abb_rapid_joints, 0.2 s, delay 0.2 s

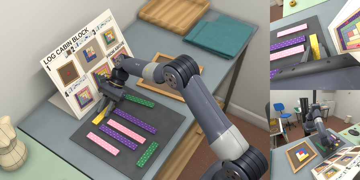R joints 9 61 53 -135 -81 -117, 643 70 28, -4 71 -70, 100 7 2, 27. Torso joints 398. Base. Camera 9 586 1083, 43 -49 -75, -76 -64 -2
MoveAbsJ [8.5,61.4,53.4,-135.1,-80.6,-117.1], vmax, fine, tool0;
g_MoveTo 26.7;
Set_torso [397.8];
Set_base [0.0,0.0,0.0];

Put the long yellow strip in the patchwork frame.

MoveAbsJ [8.5,60.3,53.8,-135.2,-80.7,-117.0], vmax, fine, tool0;
g_MoveTo 0.0;
